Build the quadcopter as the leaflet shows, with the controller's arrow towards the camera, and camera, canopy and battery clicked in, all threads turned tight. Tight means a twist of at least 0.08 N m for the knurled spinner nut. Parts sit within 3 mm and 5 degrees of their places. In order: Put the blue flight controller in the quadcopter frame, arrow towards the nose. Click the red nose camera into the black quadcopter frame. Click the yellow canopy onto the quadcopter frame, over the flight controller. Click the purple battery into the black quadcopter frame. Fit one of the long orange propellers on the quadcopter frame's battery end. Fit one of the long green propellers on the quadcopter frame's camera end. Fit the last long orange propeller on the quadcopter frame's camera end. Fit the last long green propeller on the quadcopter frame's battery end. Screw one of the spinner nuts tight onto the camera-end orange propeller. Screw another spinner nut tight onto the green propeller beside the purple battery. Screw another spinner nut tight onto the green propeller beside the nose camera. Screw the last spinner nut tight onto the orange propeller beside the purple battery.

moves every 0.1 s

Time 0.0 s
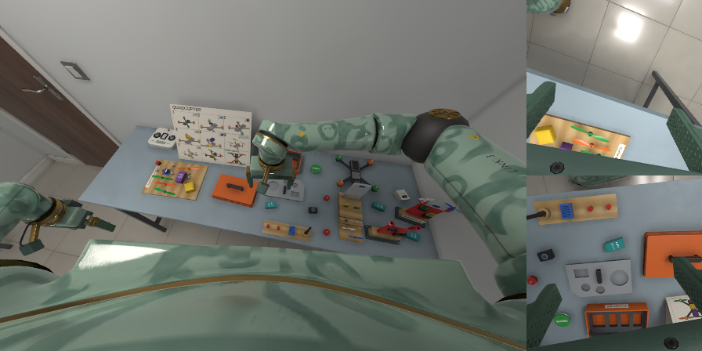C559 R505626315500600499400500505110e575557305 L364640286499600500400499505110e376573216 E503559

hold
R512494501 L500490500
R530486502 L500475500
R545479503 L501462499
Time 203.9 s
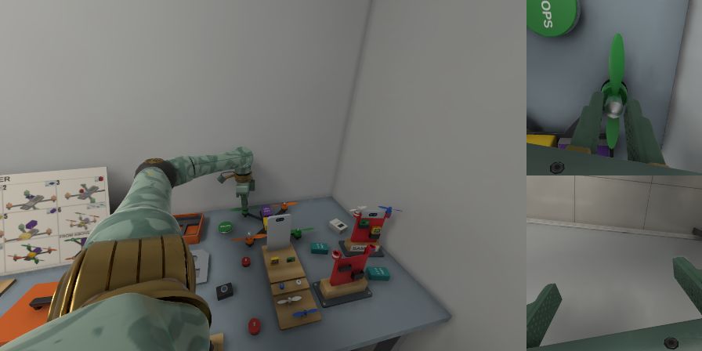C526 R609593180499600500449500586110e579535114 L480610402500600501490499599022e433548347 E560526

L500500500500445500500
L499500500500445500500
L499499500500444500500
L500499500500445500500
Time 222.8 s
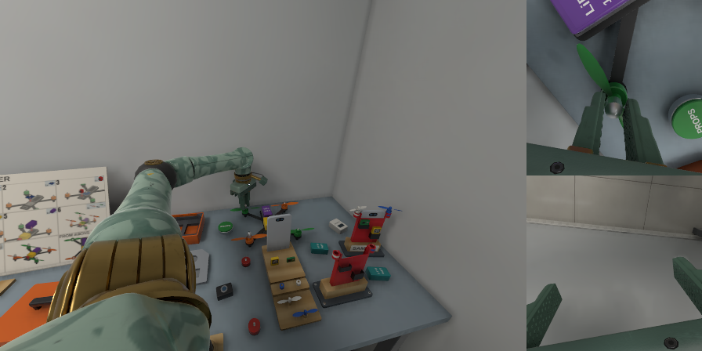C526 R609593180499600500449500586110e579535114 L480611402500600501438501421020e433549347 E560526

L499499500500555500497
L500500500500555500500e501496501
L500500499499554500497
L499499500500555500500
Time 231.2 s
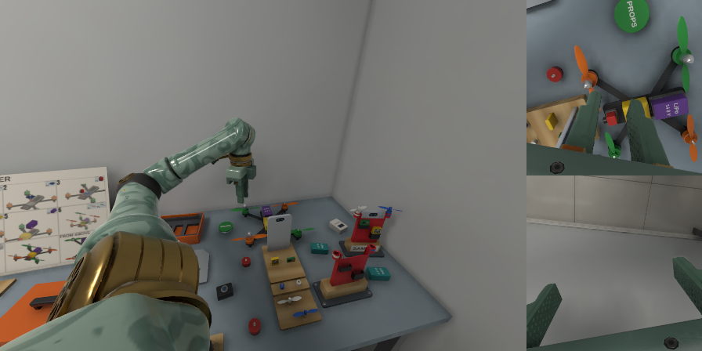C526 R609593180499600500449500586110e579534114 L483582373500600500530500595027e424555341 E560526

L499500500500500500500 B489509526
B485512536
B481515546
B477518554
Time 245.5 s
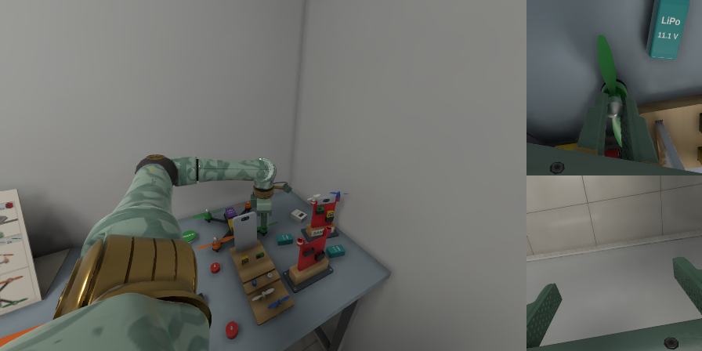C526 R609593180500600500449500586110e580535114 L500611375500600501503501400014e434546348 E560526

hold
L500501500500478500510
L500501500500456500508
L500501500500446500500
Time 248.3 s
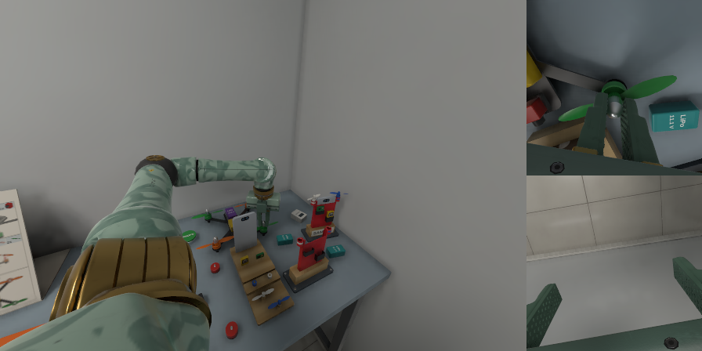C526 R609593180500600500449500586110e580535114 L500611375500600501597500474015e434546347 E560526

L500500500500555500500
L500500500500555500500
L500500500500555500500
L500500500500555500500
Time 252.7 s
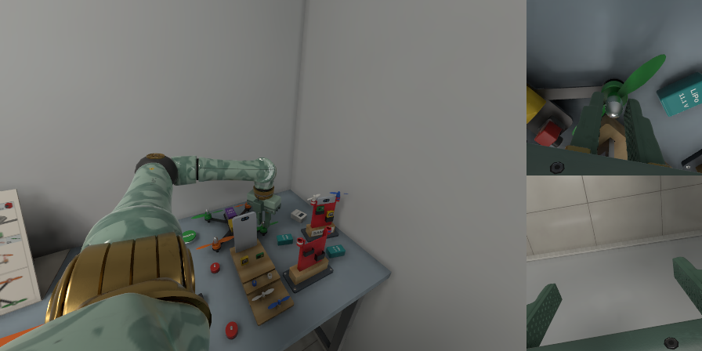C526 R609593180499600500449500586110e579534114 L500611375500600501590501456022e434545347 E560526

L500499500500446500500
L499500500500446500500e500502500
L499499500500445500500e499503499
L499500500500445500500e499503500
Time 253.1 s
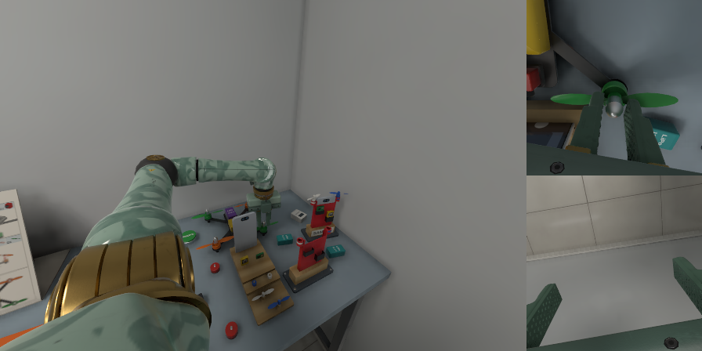C526 R609593180499600500449500586110e579534114 L500611375500600501594500533022e434546347 E560526

L500500500500446500500e500500500
L500500499500445500500e501500500
L500499499500445500500e500500500
L499499500500445500500e500500500
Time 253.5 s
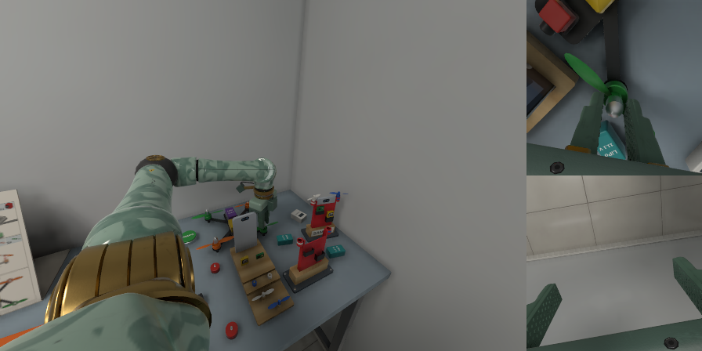C526 R609594180500600500449500586110e579534114 L500611375500600501543499590022e434546347 E560526

L499500500500450500500e501501500
L500500500500468500500e500500500
L500499499500487500500
L499499500
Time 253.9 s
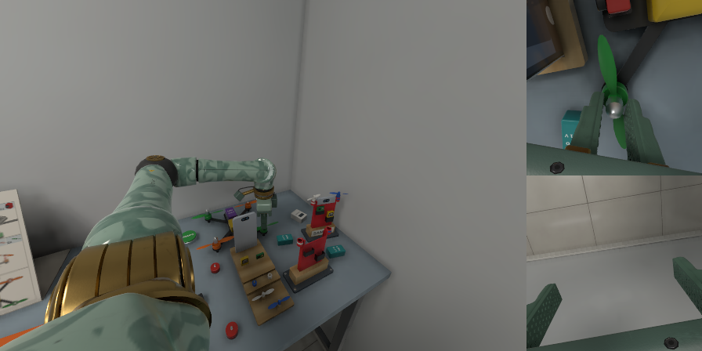C526 R609594180499600500449500586110e579534114 L500611375500600501496499600022e434547347 E560526

hold
hold
L500500499500514500478e500504500
L500500499500528500500e500508499
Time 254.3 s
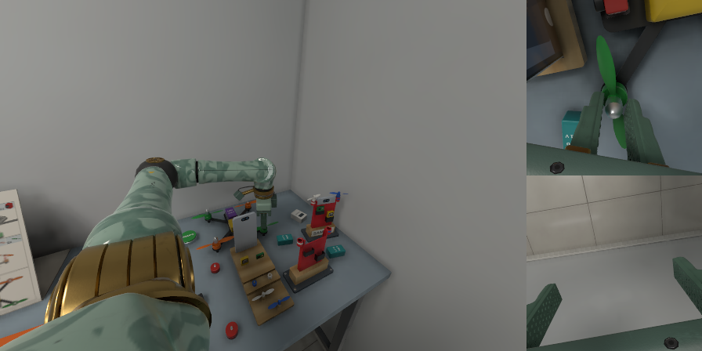C526 R609593180499600500449500586110e579534114 L500611375500600501503499600020e433548347 E560526

L500499500500536500500e501518499
L500499500500543500500
L500499500500550500500e501525497
L500499500500553500500
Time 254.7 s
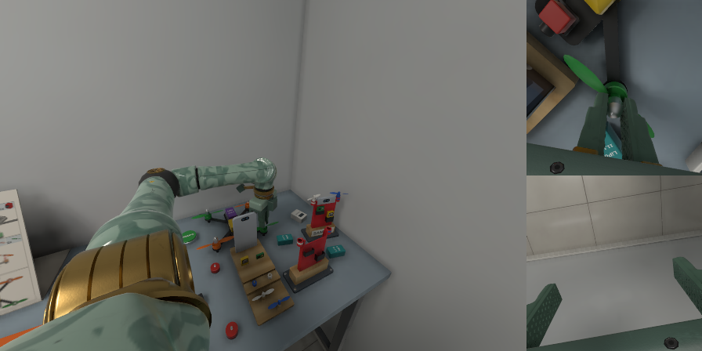C526 R609594180499600500449500586110e579534114 L500611375500600501560500580014e434556346 E560526

L501499500500554500500
L500499499500555500500e503520497
L500499499500555500500
L500499500500555500500
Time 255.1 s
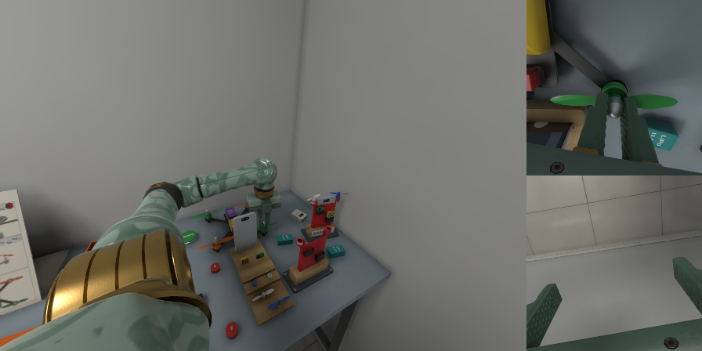C526 R609594180499600500449500586110e579534114 L500611375499600501599500515014e435565345 E560526

L500499500500554500500e506521496
L500499500500555500500
L500499500500554500500
L500499500500555500500
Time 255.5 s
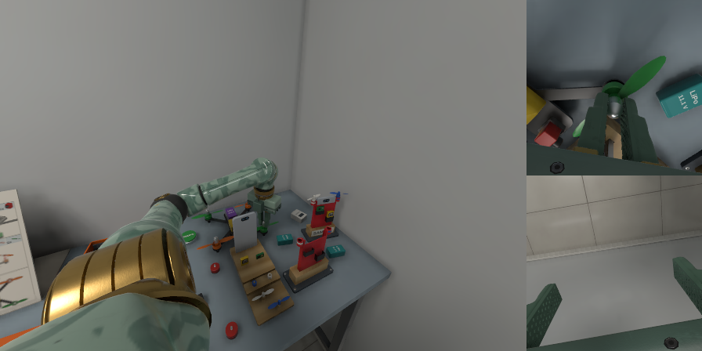C526 R609593180499600500449500586110e579534114 L500611375499600501580501440014e437573343 E560526

L500499499500554500500
L500499499500554500500e503508498
L500498500500550500510
L500498500500516500508
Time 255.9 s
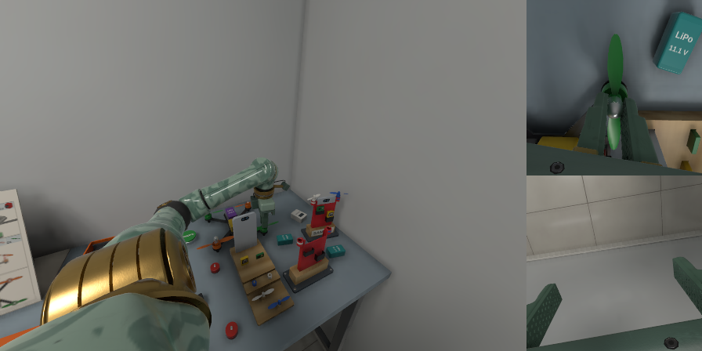C526 R609593180499600500449500586110e579534114 L500611375500600501516501401023e439577342 E560526

L500499499500474500500
L499500499500450500500e492483504
L499500500500445500500
L499500500500445500500
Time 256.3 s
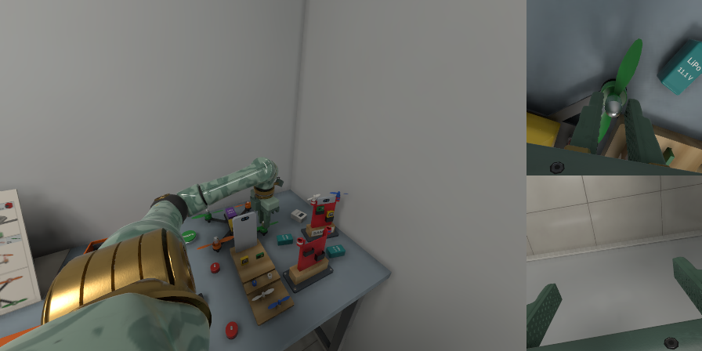C526 R609593180499600500449500586110e579534114 L500611375499600501565501424022e437571344 E560526

L499499500500446499500e495481504
L499499499500445499500
L500500500500446500500
L500500500500446500500e498480504
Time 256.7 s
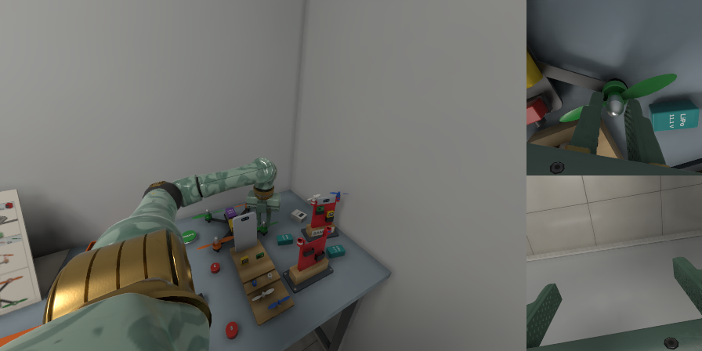C526 R609593180499600500449500586110e580534114 L500611375500600501600500492022e434562345 E560526

L500499500500446500500
L499499499500445500500e497481502
L499499499500445500500e498488501
L499500500500445500500e498494500
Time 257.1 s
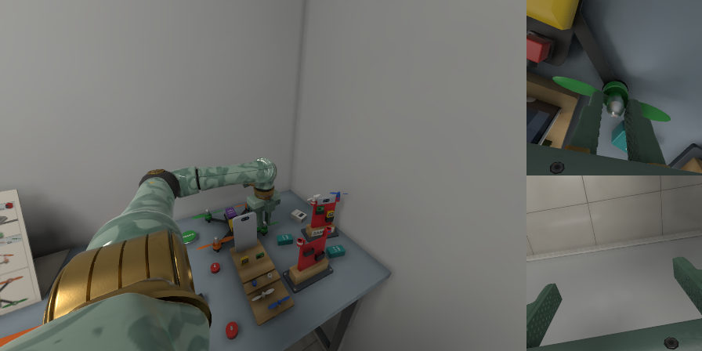C526 R609594180500600500449500586110e580534114 L500611375499600501576500565022e434555347 E560526

L500500500500446499500e500501500
L500499500500446500500e500500500
L500499499499450500478e501503500
L500499500500485500500
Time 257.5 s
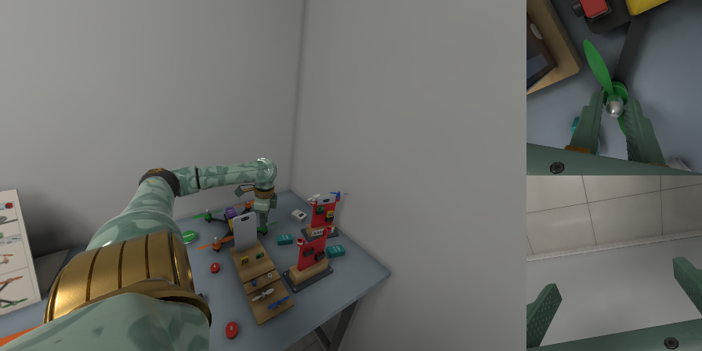C526 R609593180500600500449500586110e579534114 L500611375500600501510499600017e434555347 E560526

L500500500500526500500e502517498
L500500500500550500500
L500500500500555499500
L500500500500555500500e503522496
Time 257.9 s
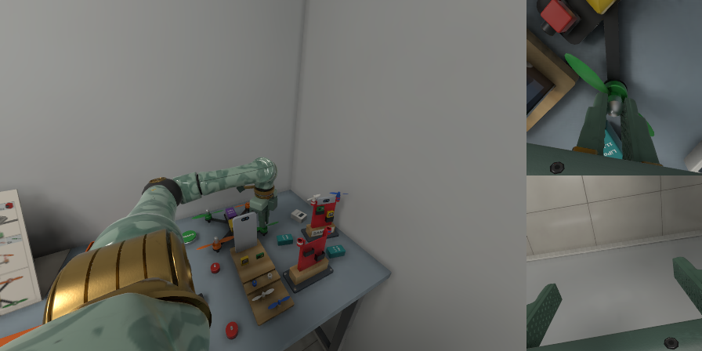C526 R609594180499600500449500586110e579534114 L500611375500600501559500581015e434562346 E560526

L500500500500555500500
L500500500500555500500
L500500500500554500500e506521495
L500500500500554500500
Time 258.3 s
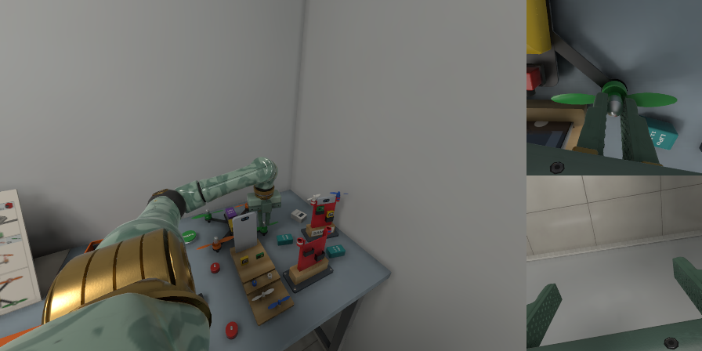C526 R609594180500600500449500586110e579534114 L500611375499600501599500515015e436570344 E560526

L500500500500555500500
L500500500500554500500
L500500500500554500500e504511497
L500500500500554500500e502505499
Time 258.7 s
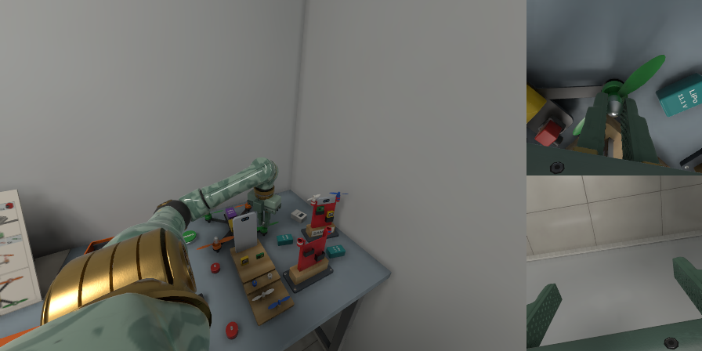C526 R609594180499600500449500586110e580534114 L500611375499600501581501441015e439577342 E560526

L500500500500555500500e500501500
L500500500500555500500e500500500
L500500500500550500510e499501499
L500500500500515500507
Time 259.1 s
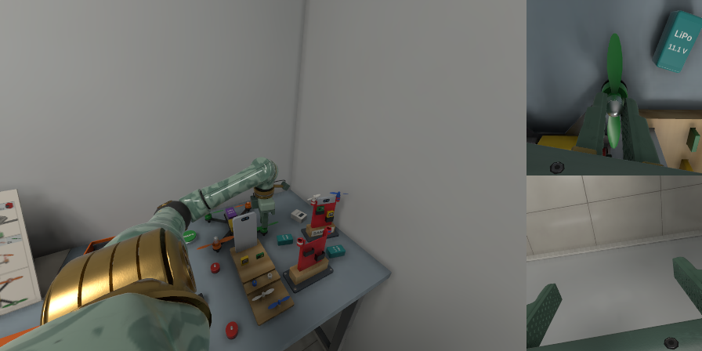C526 R609593180500600500449500586110e580534114 L500611375500600501516501401025e439577342 E560526

L500500500500474500500
L500499500500451500500
L499499500500445499500e493481504
L499500500500444499500
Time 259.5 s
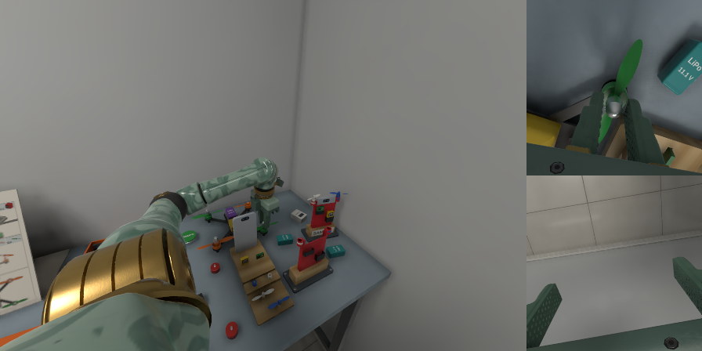C526 R609594180499600500449500586110e580534114 L500611375500600501565501424022e436570344 E560526

L500500499500446500500e496483504
L500499500500446500500
L500499500500446500500
L499499500500445500500e496480503
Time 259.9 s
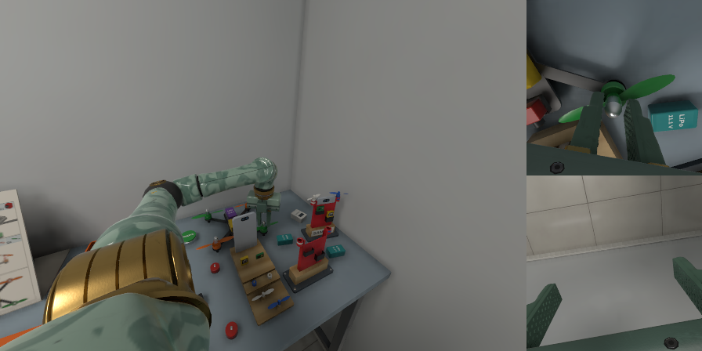C526 R609593180499600500449500586110e579534114 L500611375500600501600501492022e434562346 E560526

L499500499500446500500
L500500499500446500500
L500499500500445500500e499490501
L500499500500445499500e500499500
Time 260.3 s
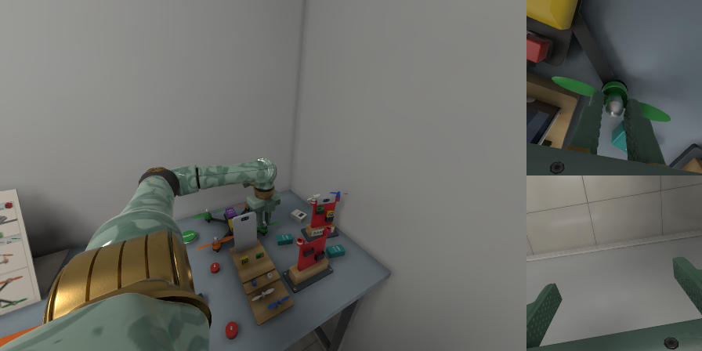C526 R609593180500600500449500586110e579534114 L500611375499600501576500565022e434555347 E560526

L499500500500446499500e499502499
L499500500500446500500e500501500
L500499500500450500478e500501500
L500499499500485500500
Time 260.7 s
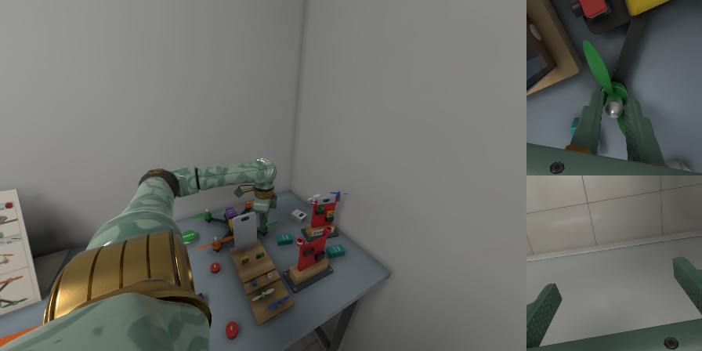C526 R609593180499600500449500586110e579535114 L500611375500600501509499600015e433555346 E560526

L500499500500526500500e501513498
L500499500500549500500
L500499500500555500500e503521497
L500499499500555500500
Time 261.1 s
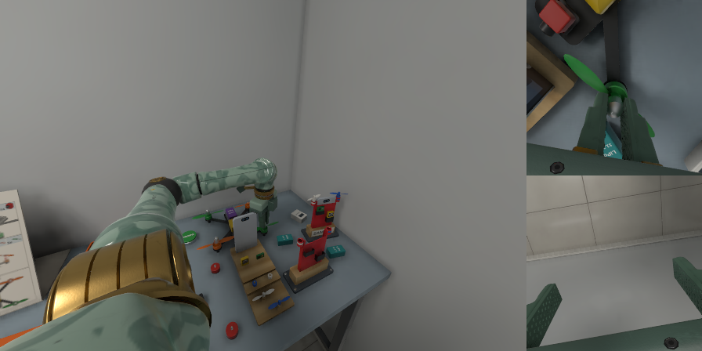C526 R609594180499600500449500586110e580534114 L500611375500600501559499581015e434562346 E560526

L500499500500554500500e504521496
L500499500500554500500
L500499500500555500500e506520496
L500499500500555500500
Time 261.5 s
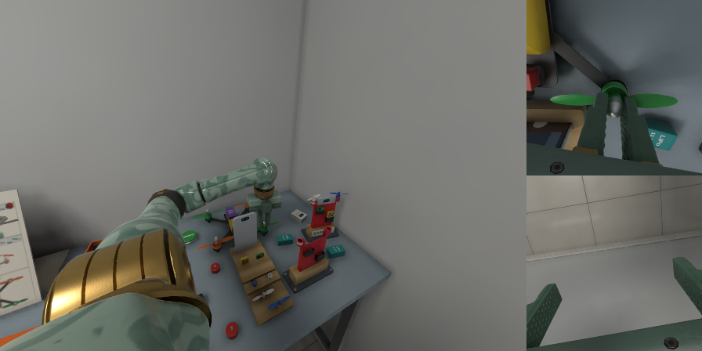C526 R609594180499600500449500586110e580534114 L500611375500600501599500515015e436570344 E560526

L500499500500555500500e507520495
L500498500500554500500
L500499499501554500500e506510498
L500499499500555500500e502502500
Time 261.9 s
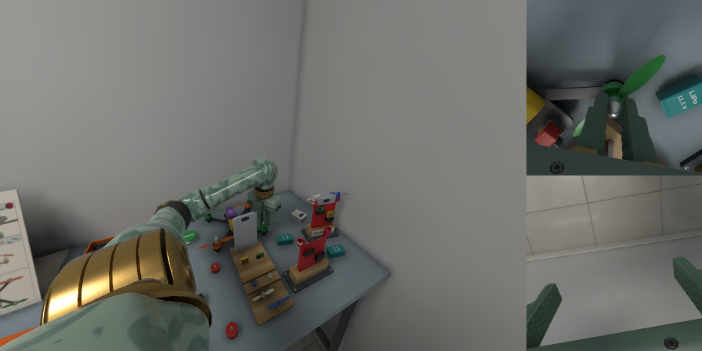C526 R609594180499600500449500586110e580534114 L500611375500600501580501440015e439577342 E560526

L500499499500554500500e500500500
L500498500500554500500e501502499
L500499500501552500500
L500499500500535500500
